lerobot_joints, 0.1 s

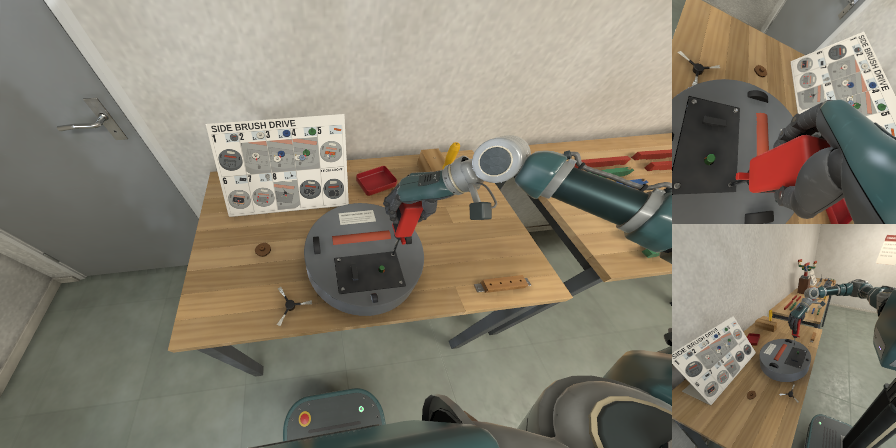R joints 67 78 -76 114 104 -51 -36, 452 -220 1026, 2 3 -100, 45 89 4, 34, tips 1 20 123, 22 66 125, 5 73 125, -13 66 121, -28 65 110. Torso joints 780. Base. Camera 123 -15 1492, 59 -8 -81, -14 -99 0
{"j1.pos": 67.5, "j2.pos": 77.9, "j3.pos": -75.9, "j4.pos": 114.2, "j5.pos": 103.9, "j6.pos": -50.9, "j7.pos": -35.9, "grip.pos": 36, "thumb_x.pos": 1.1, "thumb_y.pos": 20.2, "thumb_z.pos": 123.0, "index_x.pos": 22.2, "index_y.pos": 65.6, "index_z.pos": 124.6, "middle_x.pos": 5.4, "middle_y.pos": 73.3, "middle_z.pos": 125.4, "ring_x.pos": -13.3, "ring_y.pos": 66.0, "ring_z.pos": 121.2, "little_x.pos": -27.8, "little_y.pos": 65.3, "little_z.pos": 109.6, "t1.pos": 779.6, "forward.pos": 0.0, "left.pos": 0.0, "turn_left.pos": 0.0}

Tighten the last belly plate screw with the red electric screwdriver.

{"j1.pos": 67.4, "j2.pos": 76.2, "j3.pos": -74.9, "j4.pos": 111.2, "j5.pos": 108.6, "j6.pos": -55.4, "j7.pos": -45.2, "grip.pos": 22, "thumb_x.pos": 29.9, "thumb_y.pos": 61.1, "thumb_z.pos": 108.5, "index_x.pos": 20.1, "index_y.pos": 51.7, "index_z.pos": 120.6, "middle_x.pos": 2.7, "middle_y.pos": 58.8, "middle_z.pos": 121.4, "ring_x.pos": -12.8, "ring_y.pos": 60.0, "ring_z.pos": 119.0, "little_x.pos": -27.7, "little_y.pos": 65.2, "little_z.pos": 109.5, "t1.pos": 779.3, "forward.pos": 0.2, "left.pos": -0.2, "turn_left.pos": 0.0}
